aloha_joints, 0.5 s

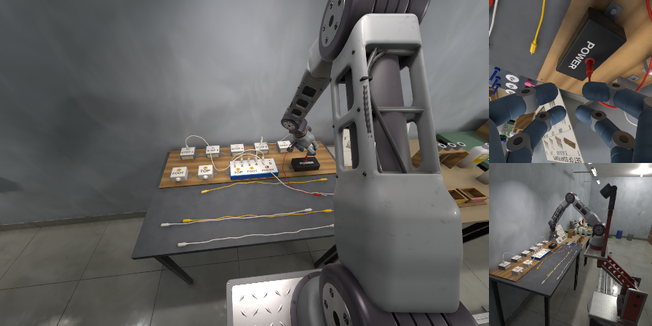R joints 6 45 103 -63 35 17, 818 -196 166, 16 -53 -83, 88 47 -13, 22, tips 18 -19 131, 18 19 130, -18 13 147, -18 -13 147. Torso joints 517. Base. Head -6 45. Camera 231 182 692, 71 -7 -70, -10 -100 0
[0.110, 0.780, 1.796, -1.098, 0.614, 0.302, 0.18, 0.018, -0.019, 0.131, 0.018, 0.019, 0.130, -0.018, 0.013, 0.147, -0.018, -0.013, 0.147, 0.517, 0.000, 0.000, 0.000, -0.100, 0.780]

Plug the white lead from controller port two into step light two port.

[0.154, 0.782, 1.866, -1.147, 0.685, 0.002, 0.18, 0.018, -0.019, 0.131, 0.018, 0.020, 0.131, -0.018, 0.013, 0.147, -0.018, -0.013, 0.146, 0.517, 0.000, 0.000, 0.000, -0.101, 0.780]
